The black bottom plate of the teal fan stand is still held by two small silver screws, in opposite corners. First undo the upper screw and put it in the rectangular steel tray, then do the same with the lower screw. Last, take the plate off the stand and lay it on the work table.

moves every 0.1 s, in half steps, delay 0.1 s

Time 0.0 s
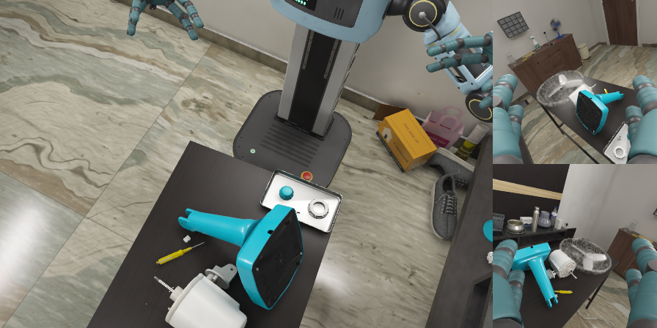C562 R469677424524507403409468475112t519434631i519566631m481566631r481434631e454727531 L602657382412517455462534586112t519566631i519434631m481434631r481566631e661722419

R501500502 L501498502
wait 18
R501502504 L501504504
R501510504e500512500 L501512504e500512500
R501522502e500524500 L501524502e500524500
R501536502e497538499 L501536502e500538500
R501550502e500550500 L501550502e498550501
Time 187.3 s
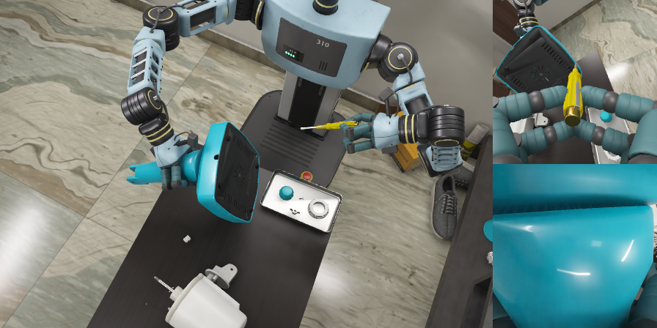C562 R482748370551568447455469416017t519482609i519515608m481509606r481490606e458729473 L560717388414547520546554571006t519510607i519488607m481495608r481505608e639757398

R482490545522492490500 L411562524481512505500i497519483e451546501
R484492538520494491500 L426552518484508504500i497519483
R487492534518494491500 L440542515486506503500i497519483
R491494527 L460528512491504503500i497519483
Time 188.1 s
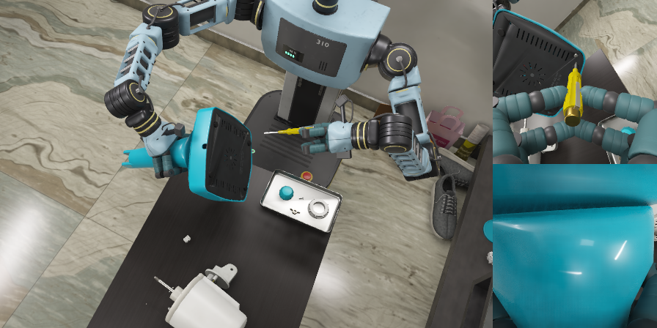C562 R478747378558571461458484410017t519482609i519515608m481509606r481490606e458727474 L542730392414547521549564558006t519510607i519488607m481495608r481505608e629766399

R501496504501500497500 Li497519483
Li497519483
Li497519483
L489504506i497519483
L476512509i497519483
L464518513i497519483
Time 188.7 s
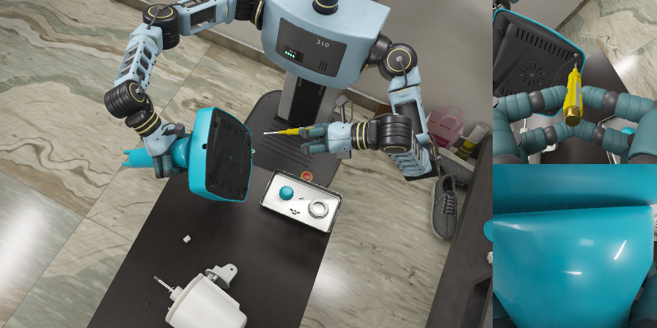C562 R478747378558571461458485410017t519482609i519515608m481509606r481490606e458727473 L541730392414547521549564559006t519510607i519488607m481495608r481505608e629766399

L462518514i497519483
L469516513i497519483
L476512511i497519483
L484508508i497519483
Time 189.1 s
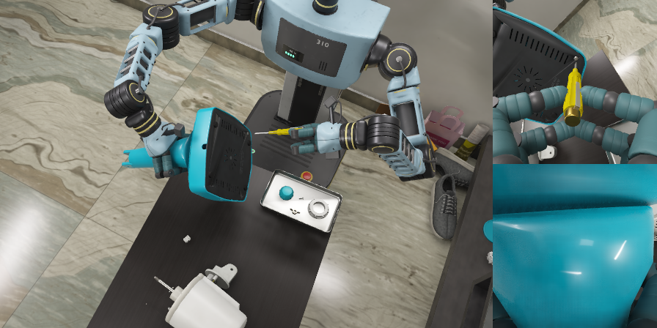C562 R478747378558571461458485410017t519482609i519515608m481509606r481490606e458727473 L535733393414547521549564559006t519510607i519488607m481495608r481505608e626768399

Li497519483
Li497519483
Li497519483
Li497519483
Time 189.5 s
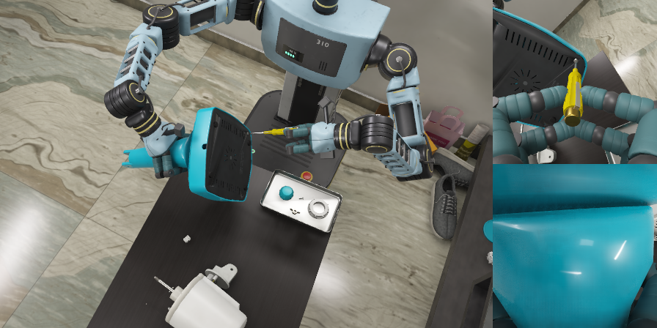C562 R478747378558571461458485410017t519482609i519515608m481509606r481490606e458727473 L534734394414547521549564559006t519510607i519488607m481495608r481505608e626768399

Li497519483
Li497519483
L501500504i497519483
L499500504502498499500i497519483
L498500505i497519483
Li497519483
L498500505i497519483
L495502504i497519483
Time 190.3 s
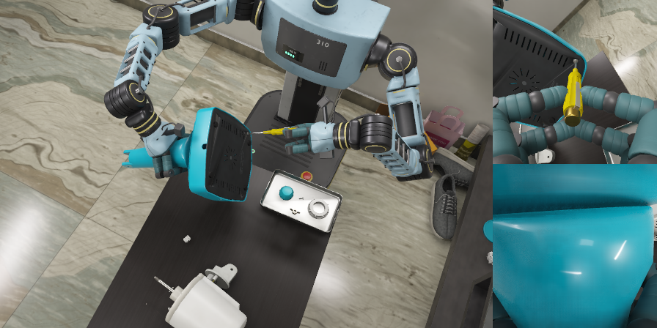C562 R478747378558571461458485410017t519482609i519515608m481509606r481490606e458727473 L533734394414547521549564560006t519510607i519488607m481495608r481505608e626768399

L495502504i497519483
Li497519483
Li497519483
Li497519483
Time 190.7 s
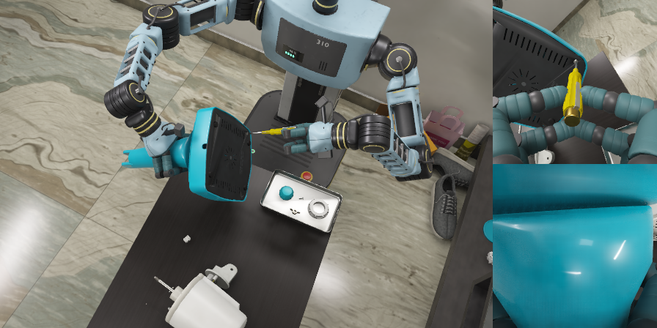C562 R478747379558571461459485410017t519482609i519515608m481509606r481490606e458727473 L532735394414547521549564560006t519510607i519488607m481495608r481505608e625768399

Li497519483
Li497519483
Li497519483
L503498501i497519483
L505496502i497519483
L507494502i497519483
Li497519483
Li497519483
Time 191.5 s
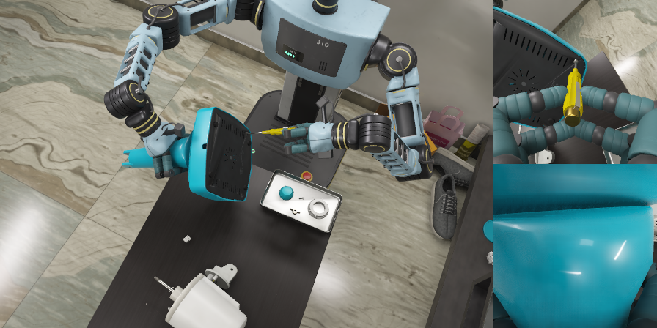C562 R478747378558571461459485410017t519482609i519515608m481509606r481490606e458727473 L533735394414547521549564560006t519510607i519488607m481495608r481505608e626768399

Li497519483
L501498502i497519483
Li497519483
Li497519483
Li497519483
Li497519483
Rt500507497i500484483 Li497519483
L499500503i497519483
L497500503i497519483
L495502504i497519483
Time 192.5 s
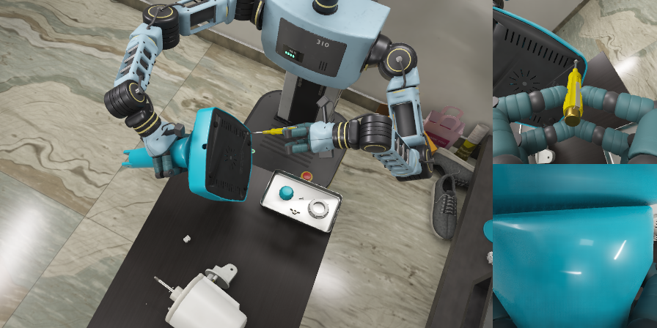C562 R478747378558571461458485410016t519483610i519515608m481509606r481490606e458727473 L533734394414547521549564560006t519510607i519488607m481495608r481505608e625768399

Li497519483
Li497519483
Li497519483
Li497519483
Li497519483
Li497519483
Li497519483
L501500504510496498500i497519483
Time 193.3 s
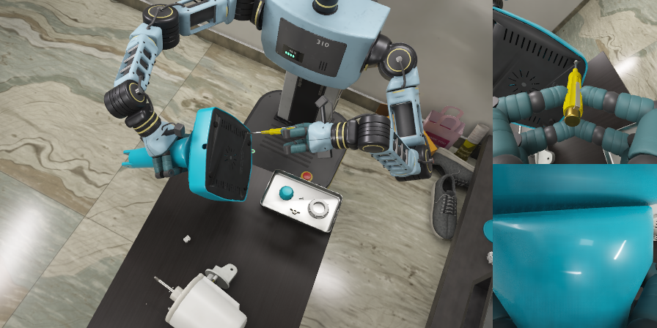C562 R478747378558571461458485410016t519483610i519515608m481509606r481490606e458727473 L532735394414547521549564560006t519510607i519488607m481495608r481505608e625768399

L502502506522488496500i497519483
L503502508531482493500i497519483
L505504507537478491500i497519483
L505504509539476490500i497519483
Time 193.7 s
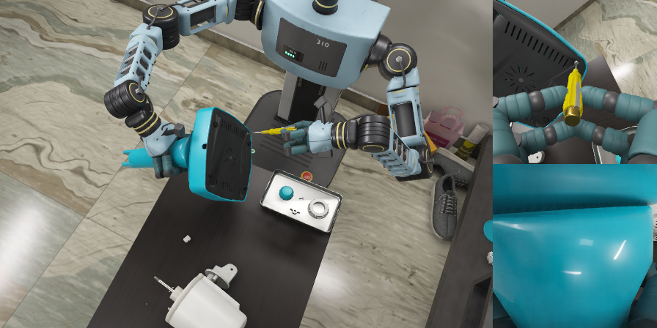C562 R478747379558571461459485410016t519483610i519515608m481509606r481490606e458727473 L532735395414546521546555569006t519510607i519488607m481495608r481505608e626768399

L505504509540476492500i497519483
L503502509540476492500i497519483
L503500509542478491500i497519483e499506503
L503500508533482492500i497519483
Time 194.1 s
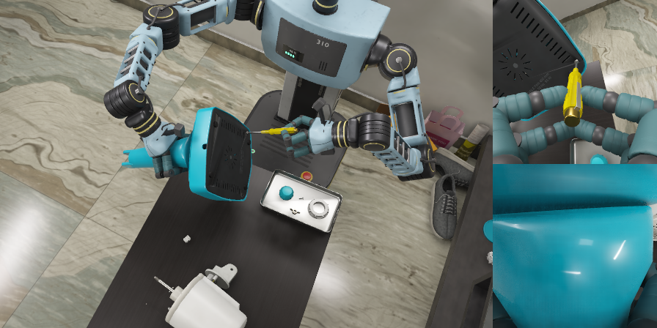C562 R478747379558572461459485410016t519483610i519515608m481509606r481490606e458727473 L533736396413546520539536585006t518510607i519488607m481495608r481505608e627769400

Li497519483
R501496502499502498500 Li497519483
Li497519483
Li497519483
